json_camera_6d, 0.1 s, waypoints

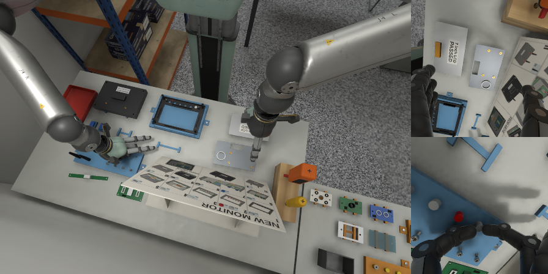R -302 71 796, 17 28 94, 89 -45 -2, 7, tips 0 -13 129, 23 102 129, 0 11 131, -23 102 129. L 152 -8 642, 3 34 94, -7 94 -34, 126, tips 0 76 145, 23 -74 147, 0 -74 147, -23 -74 147. Base. Camera 789, -2 -35 -94
{"right": {"position": [-0.302, 0.071, 0.796], "rotation": [-0.415, -0.848, 0.328, 0.895, -0.446, -0.022], "gripper": 0.007, "thumb": [0.000, -0.013, 0.129], "index": [0.023, 0.102, 0.129], "middle": [0.000, 0.011, 0.131], "ring": [-0.023, 0.102, 0.129]}, "left": {"position": [0.152, -0.008, 0.642], "rotation": [0.997, 0.060, -0.052, -0.075, 0.939, -0.337], "gripper": 0.126, "thumb": [0.000, 0.076, 0.145], "index": [0.023, -0.074, 0.147], "middle": [0.000, -0.074, 0.147], "ring": [-0.023, -0.074, 0.147]}, "base": [0.000, 0.000, 0.000]}

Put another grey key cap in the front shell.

{"right": {"position": [-0.302, 0.071, 0.797], "rotation": [-0.424, -0.847, 0.321, 0.890, -0.455, -0.024], "gripper": 0.000, "thumb": [0.000, -0.012, 0.127], "index": [0.023, 0.097, 0.135], "middle": [0.000, 0.007, 0.128], "ring": [-0.023, 0.097, 0.135]}, "left": {"position": [0.152, -0.007, 0.642], "rotation": [0.997, 0.060, -0.053, -0.075, 0.939, -0.337], "gripper": 0.126, "thumb": [0.000, 0.076, 0.145], "index": [0.023, -0.074, 0.147], "middle": [0.000, -0.074, 0.147], "ring": [-0.023, -0.074, 0.147]}, "base": [0.001, 0.000, 0.000]}
